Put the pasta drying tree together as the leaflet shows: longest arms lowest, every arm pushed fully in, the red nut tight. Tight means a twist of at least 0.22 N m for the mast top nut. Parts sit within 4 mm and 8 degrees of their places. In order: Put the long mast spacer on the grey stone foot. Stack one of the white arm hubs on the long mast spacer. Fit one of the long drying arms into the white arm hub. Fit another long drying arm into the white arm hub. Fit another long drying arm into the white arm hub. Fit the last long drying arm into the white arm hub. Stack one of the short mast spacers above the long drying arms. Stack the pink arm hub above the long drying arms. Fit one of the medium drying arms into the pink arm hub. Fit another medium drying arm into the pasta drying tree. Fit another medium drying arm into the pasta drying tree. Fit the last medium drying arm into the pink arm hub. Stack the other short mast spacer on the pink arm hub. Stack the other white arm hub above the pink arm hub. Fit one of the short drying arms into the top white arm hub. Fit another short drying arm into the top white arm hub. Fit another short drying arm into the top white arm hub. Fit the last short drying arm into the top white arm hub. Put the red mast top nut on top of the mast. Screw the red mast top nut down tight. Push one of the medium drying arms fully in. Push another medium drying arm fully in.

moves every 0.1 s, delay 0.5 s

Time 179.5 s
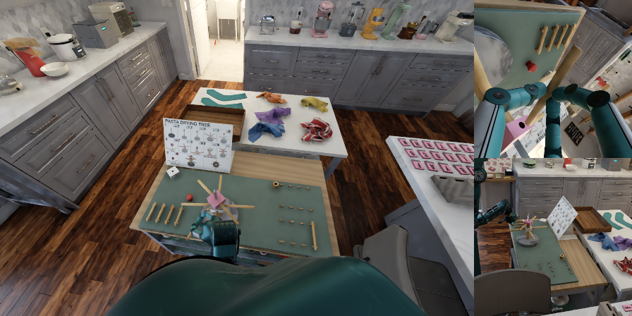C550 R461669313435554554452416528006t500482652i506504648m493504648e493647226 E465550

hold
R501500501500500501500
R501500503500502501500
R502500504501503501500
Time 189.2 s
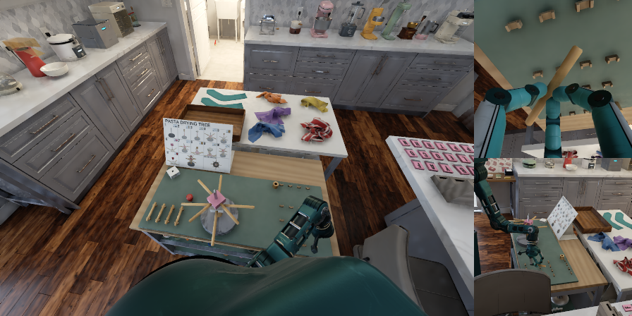C550 R580694319513592537447475581007t500482652i507504648m493504648e516642265 E465550

R478489513514525504500
R477489512514525505500
R477489513514524505500
R476489513513524506500
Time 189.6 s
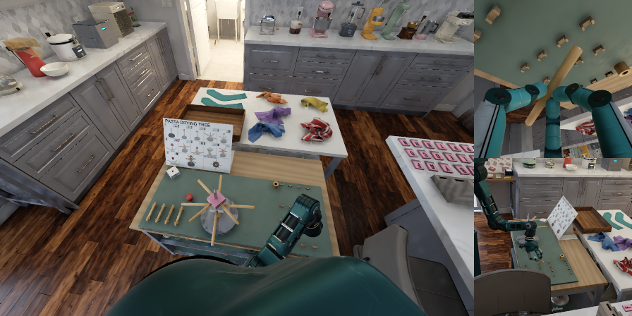C550 R572689323526584548481456588007t500482652i507504648m493504648e510644263 E465550

R476489513512524506500
R475490513511524507500
R475491513511524507500
R474490513511523508500
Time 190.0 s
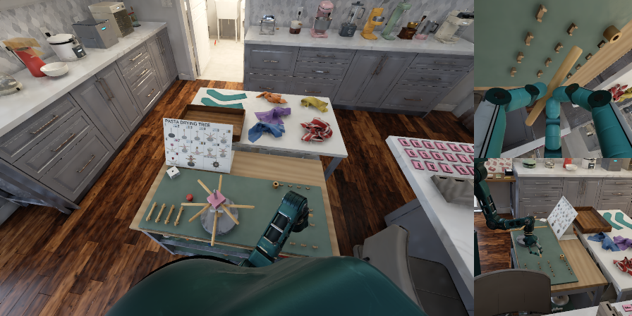C550 R563684329540576551515439578007t500482652i507504648m493504648e505645261 E465550

R473490512510523509500
R473491512508524510500
R472491513507524510500
R471491513506524510500
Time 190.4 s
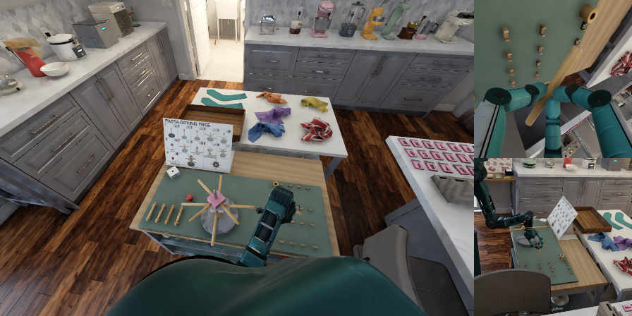C550 R554679334551572548544431557007t500482652i507504648m493504648e502646261 E465550

R470492512504524511500
R469493512503524512500
R468493512501524512500
R467494512500524512500
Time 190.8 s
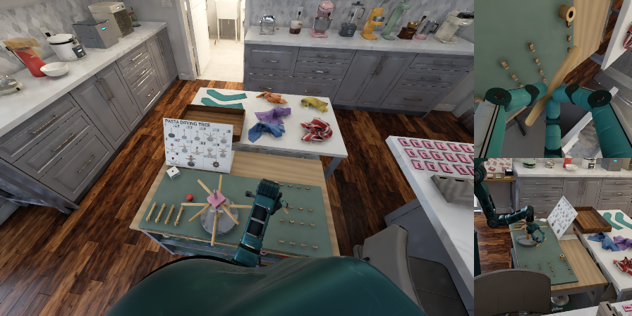C550 R543675339557573538568432528007t500482652i507504648m493504648e500645265 E465550

R466494512500525513500
R466495512499525513500
R466496511499525513500
R466497511498526513500
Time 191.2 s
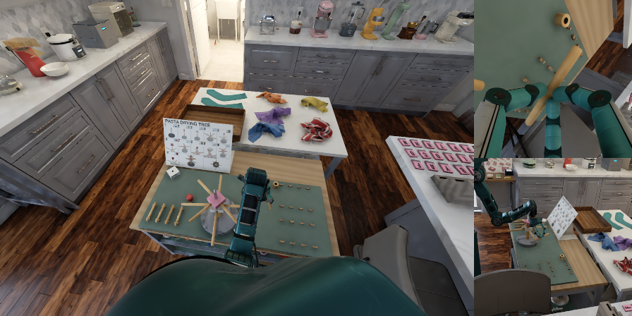C550 R530672344556580523582443499007t500482652i507504648m493504648e498642273 E465550

R466498510498526513500
R469498510498524512500
R472499508498521511500
R479499507498516509500
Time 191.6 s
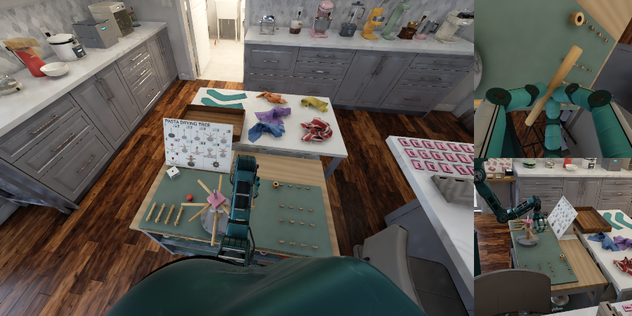C550 R517671348547588506585456473006t500482652i507504648m493504648e497639280 E465550

R485500504499511506500
R492499502500506503500
hold
hold
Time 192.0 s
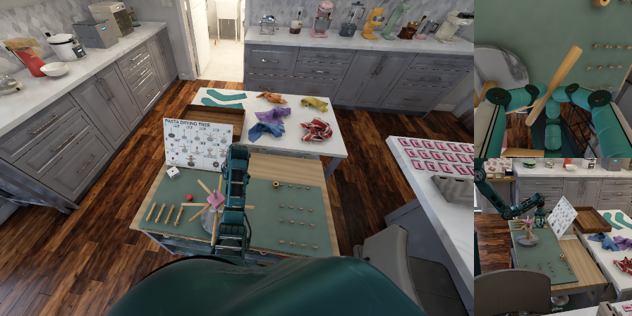C550 R501670352528595487575470441006t500482652i507504648m493504648e495634289 E465550

hold
hold
hold
R500500499
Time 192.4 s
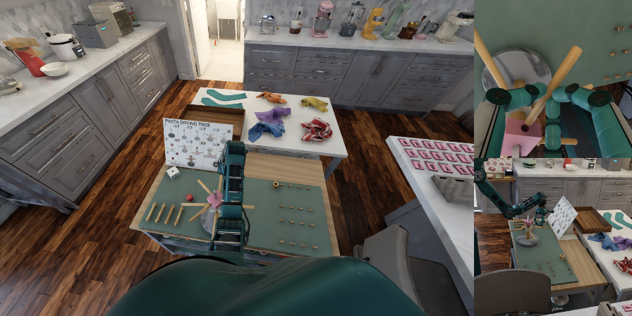C550 R496670353519597482568474432006t500482652i507504648m493504648e494633290 E465550

R499500497499501501500
R498500496499502501500
R497500496500502500500
R497500496500502500500
R497500496
R497499497
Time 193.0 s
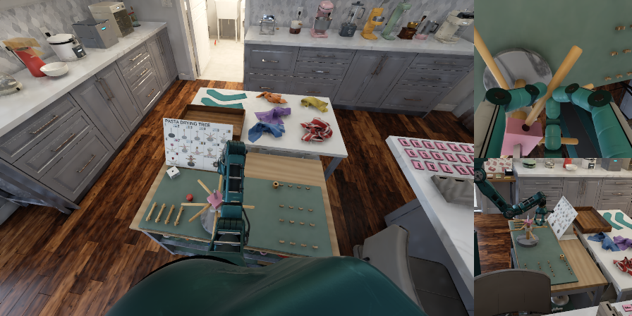C550 R496670353519597482568474432006t500482652i507504648m493504648e494634290 E465550

R497500497
R497500497
R496500496
R496500496500499500500
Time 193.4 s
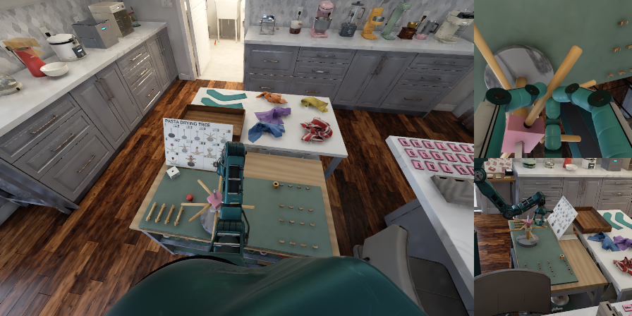C550 R495670351517597481566474430006t500482652i507504648m493504648e494634289 E465550

R496500497
R495501498499498500500
R495501498498498501500
R496501497498499502500
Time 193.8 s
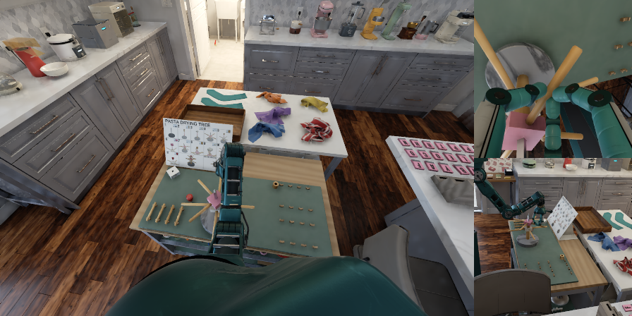C550 R494670350517597481566475430006t500482652i507504648m493504648e493635288 E465550

R497501497499500502500
R498501497499500501500
hold
hold
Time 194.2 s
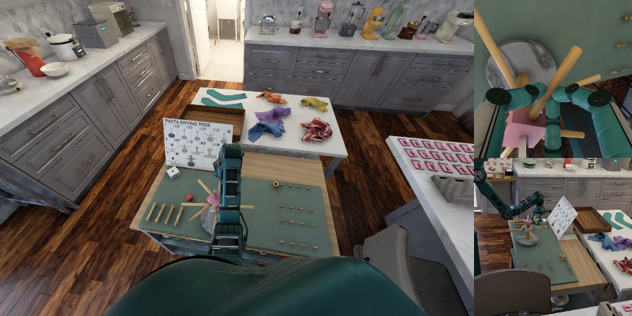C550 R492670349518597481568474431006t500482652i507504648m493504648e493635287 E465550

hold
R497501500500499500500
R497501500500497501500
hold
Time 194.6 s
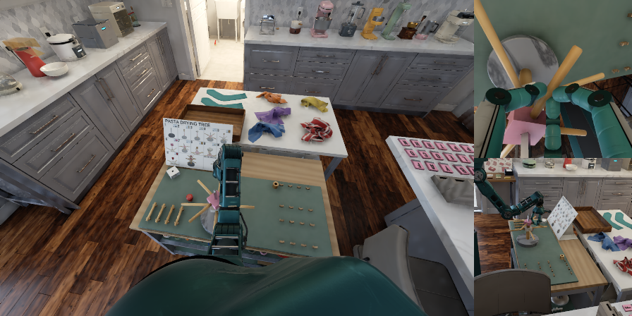C550 R490670348516597479569474432006t500482652i507504648m493504648e492635287 E465550

R498500499
hold
hold
Rm510494493
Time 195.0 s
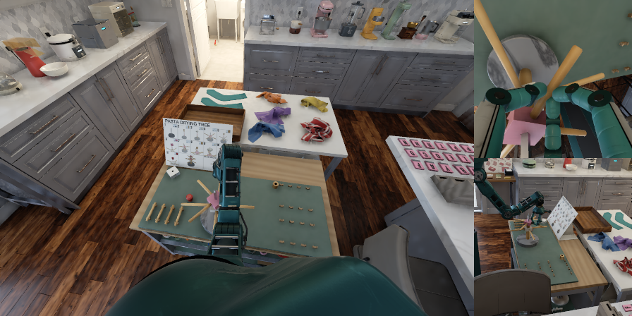C550 R490670348516597480570474433006t500482652i507504648m493504648e492635287 E465550

R499501500t500511495i495497497m505497497
Rt500502498i505503501m495503501
R499501501t500496500i511506504m489507504
R499500502t500495501i513507505m487507505
R500497503t500495501i512507504m488507504
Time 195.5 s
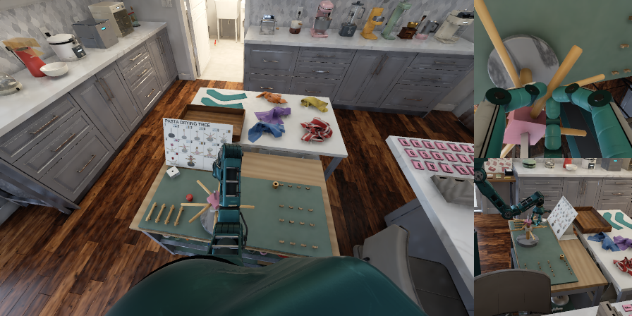C550 R490670348515597480571475434006t500482652i507504648m493504648e492635287 E465550

R501489505t500498501i505503502m494503502
R501481507i501500500m499501500
R505472512499502502500
R512469518498505505500
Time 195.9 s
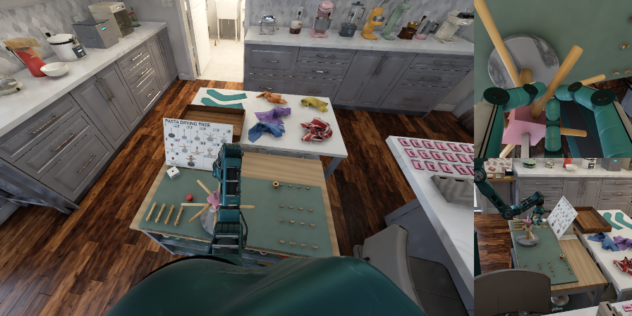C550 R490670349515597479571475434021t500479652i516509651m485509651e493635288 E465550

R528477523498512506500m501499500
R542491525500520504500
R551502525502524502500
R552508523504524500500
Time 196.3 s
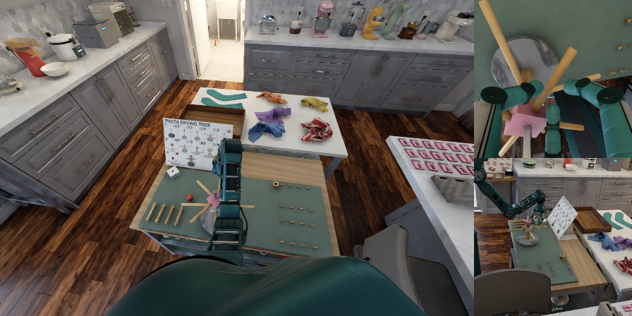C550 R491663352514597479570475434030t500477653i520512653m479512653e493632293 E465550

R552511521505524499500
R552513520506523498500
R552514520507522498500
R552516520507522497500
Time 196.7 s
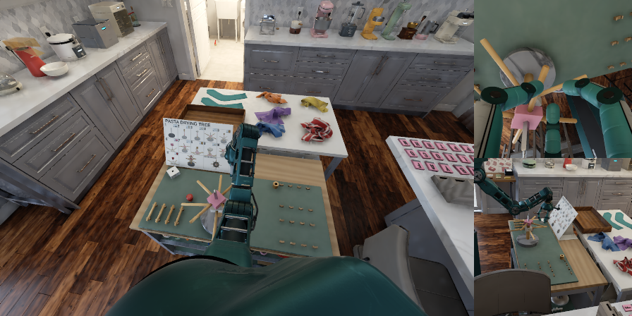C550 R505658362503597476554479418029t500477653i520512653m480511653e503624301 E465550

R552516519508521497500
R549515517508520496500
R541512513508517496500
R532510511507513497500
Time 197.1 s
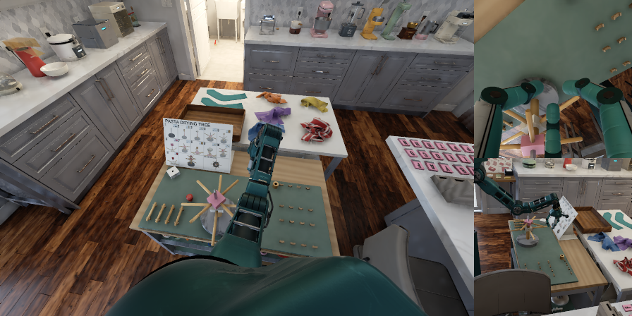C550 R524662369497598482527483405029t500477653i520512653m480511653e510620303 E465550

R524508508506509497500
R518505507505507498500
R510503504503504498500
hold
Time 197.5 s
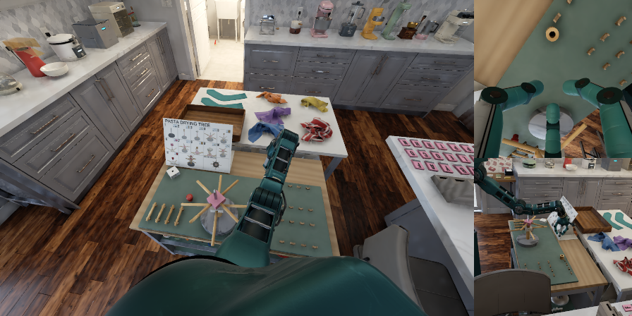C550 R546669378497600493495493400029t500477653i520512653m481511653e520615304 E465550

hold
hold
hold
R500504500e500505500
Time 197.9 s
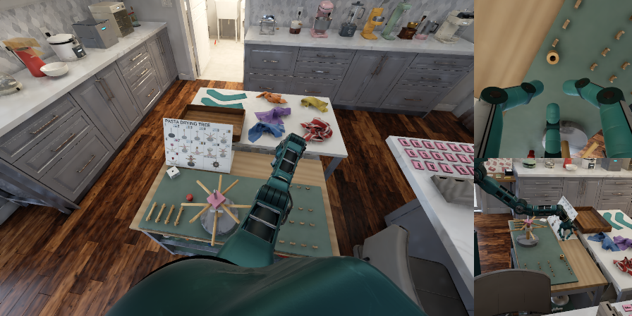C550 R555671381499600500485500401029t500477653i520512653m481511653e523613304 E465550

R500511500e500511500
R500518499e500518500
R500523500e500521500
R500528500e500523500
